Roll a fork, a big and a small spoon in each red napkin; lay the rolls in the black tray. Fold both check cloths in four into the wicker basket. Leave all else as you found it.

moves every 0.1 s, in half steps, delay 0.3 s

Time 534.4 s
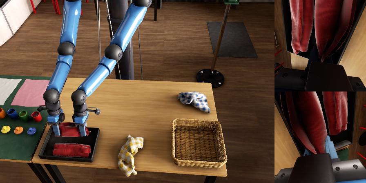C545 R387773443497595470491470405026e395703539 L423774441497596471509529595013e465700525

R501512504e500508498 L501506498e500514500
R501512504e500508498 L500506498e500512500
R499512504e500510498 L500506498e500512500
R499512504e500510498 L500504498e500512500
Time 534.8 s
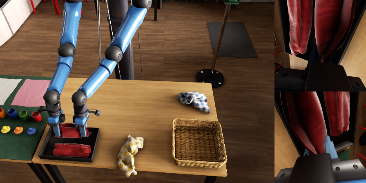C545 R387775443497595470491470405026e395706539 L423776441497596471509529595013e465702525

R499512504e500508498 L500506498e500512500
R501510504e500508498 L501506496e500512500
R501510504e500508498 L501506496e500512500
R499512504e500508498 L501504498e500514500
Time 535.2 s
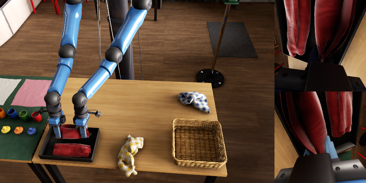C545 R387778443497595470491470405026e395708539 L423778441497596471509529595013e465704525

R499512504e500508498 L500504498e500512500
R499510504e500508498 L500506498e500510500
R499510504e500508498 L500504498e500510500
R501510504e500506498 L501504498e500512500
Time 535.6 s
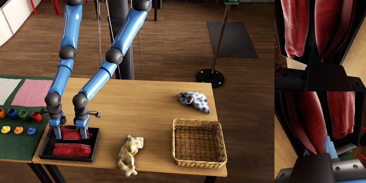C545 R387780443497595470491470405026e395710539 L423781441497596471509529595013e465707525

R501510504e500506498 L501504496e500510500
R499508504e500506498 L501504496e500508500
R499508504e500506498 L500502498e500508500
R499508504e500504498 L500502498e500508500
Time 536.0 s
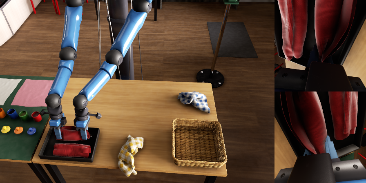C545 R387782443497595470491470405026e395712539 L423783441497596471509529595013e465709525

R499508504e500504498 L500502498e500508500
R501508504e501504498 L501504498e500506500
Re501504498 L501504498e500506500
R501506504 L501504498e500506500
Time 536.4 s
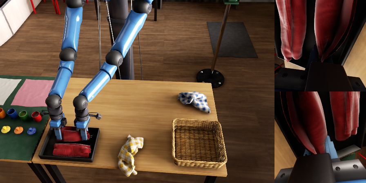C545 R387783443497595470491470405026e395714539 L423784441497596471509530595013e465710525

R500500500500500500500 L500500500500500500500e500498500
hold
hold
hold
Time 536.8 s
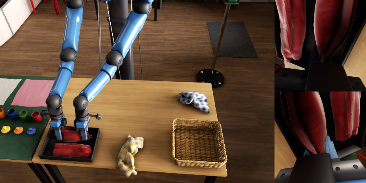C545 R387783443497595470490470405026e395715539 L422784441497595470509530595013e465711525

L502500500500500500504
hold
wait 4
L500502500
hold
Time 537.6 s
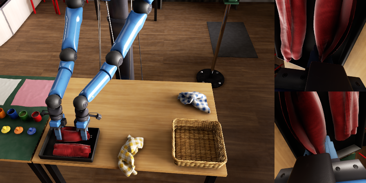C545 R387783443498595470489469405025e395714539 L422784441497596471509529595013e465710525

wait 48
R500498500502498501526 L501496498500500500531
R500496498 L501494496
R500496500
R500496502 L500494498
R500486500 L500488502
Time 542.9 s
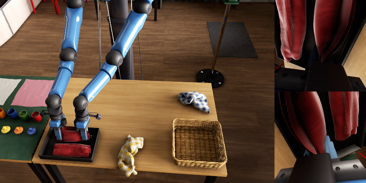C545 R387783443498595470489470405025e395713539 L423783441497596471509529595013e465709524

R500476500 L501480504
R501466506 L501468506
R502458508 L500456508
R500454510 L501454514
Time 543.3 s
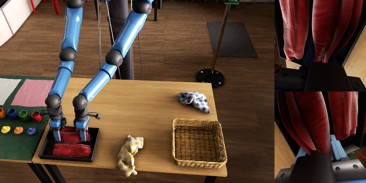C545 R387782443497596471490471405051e395713539 L422782440497596471509529595036e465710524

R501454514 L502456516
R503458520 L501458520
R503458520 L501458522
R501460522 L501460522
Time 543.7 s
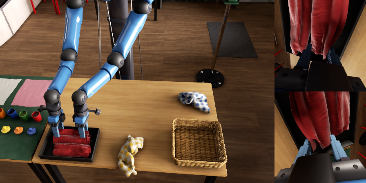C545 R387773444497595470490470405051e395717541 L423773442497596471509530595044e466715527

R501460522 L501462522
R501464522 L501464520
R502470518 L502470518
R501478512 L501480512
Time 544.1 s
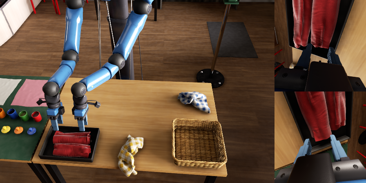C545 R388763448497595470490470405051e396722544 L423764446497596471509530595044e467720531

R500486508 L500486508
L501492504
hold
hold
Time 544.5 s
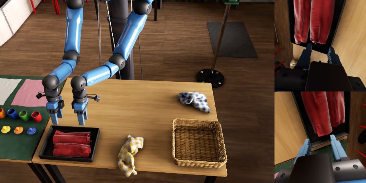C545 R388757452497595470490470405051e396724546 L423758450497596471509530595044e467722532

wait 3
R502498500
hold
R500498502
hold
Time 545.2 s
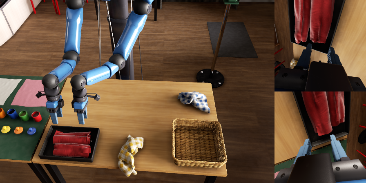C545 R388756453497596471490470405051e396724546 L424757451497596471509529595044e467722532

hold
hold
L518498500502486500500
L539498499504470501500
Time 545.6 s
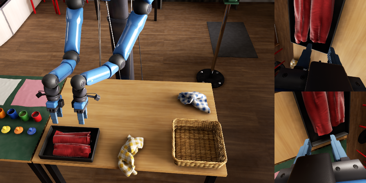C545 R388756453497596471490470405051e396724546 L424757451497596471509529595044e467722532

L560500500507454504500
L576500500510440506497
L584500500512436505500
L582502501511436503500
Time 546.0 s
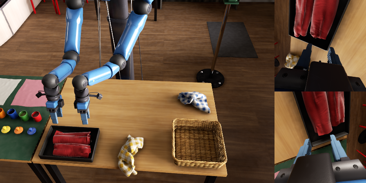C545 R388756453497596471490470405051e396724546 L431757450501596474488526596044e470723532

L581502501511436503500
L579502502512436505500
L578508498510434506500
L575514494508434506500
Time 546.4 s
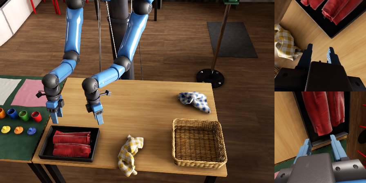C545 R388756453497596471490470405051e396724546 L448757450508598483448519583041e475723529

L569524489504436507500
L567530488502436508497
L565532487502434510497
L562532485502436510500
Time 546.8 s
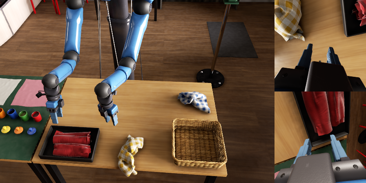C545 R388756453497596471490470405051e396724546 L465759449508599494413510548041e483723525

L557530488500444508500
L549524490499452506500
L535516492501466504500
L521510495500478502500
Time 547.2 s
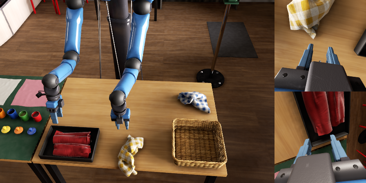C545 R388756453497596471490470405051e396724546 L479767445503600499400503501038e491723523

L510504498500488500500
hold
hold
hold
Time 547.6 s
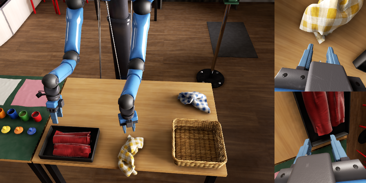C545 R388756453497596471490470405051e396724546 L486771443500600500403500476038e497723522

hold
hold
L500500502
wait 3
L500508500
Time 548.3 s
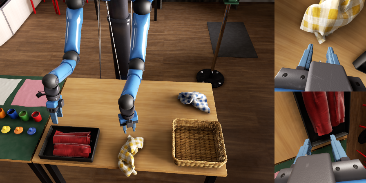C545 R388756453497596471490470405051e396724546 L486771444501600500403501477038e496723522

L500518500
L500530500
L500538500
L500542500
L500540500
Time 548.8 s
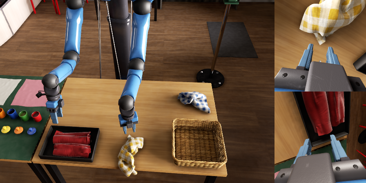C545 R388756453497596471490470405051e396724546 L486773443501600500403501477038e497723522

L500536498
L501530498
L501520498
L501512498
